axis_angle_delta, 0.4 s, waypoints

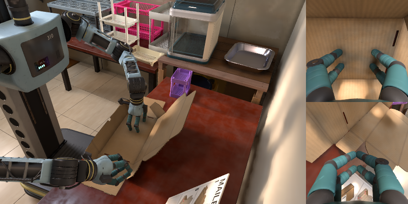R 566 -236 705, 47 66 -59, 23 55 80, 0, tips 18 -8 130, 19 5 130, -19 6 130, -19 -7 130. L 484 63 627, 0 0 -100, 1 100 0, 61, tips 19 38 131, 19 -39 131, -19 -38 131, -19 38 131. Base. Camera 796 -640 1352, -25 75 -61, 94 34 2

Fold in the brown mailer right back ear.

right position: 8.2 1.8 -3.2; rotation: 0.48 -0.86 -0.20 1.5; thumb: 0.0 0.2 -0.1; index: 0.0 -0.4 -0.2; middle: 0.0 -0.3 -0.1; ring: 0.0 0.3 -0.1
left position: -0.1 0.1 -0.8; rotation: -0.82 0.58 0.03 0.3; gripper: 4.6; thumb: 0.0 -0.2 0.0; index: 0.0 0.3 0.1; middle: 0.0 -0.1 0.0; ring: 0.0 0.0 0.0
base: 0.0 0.0 0.0
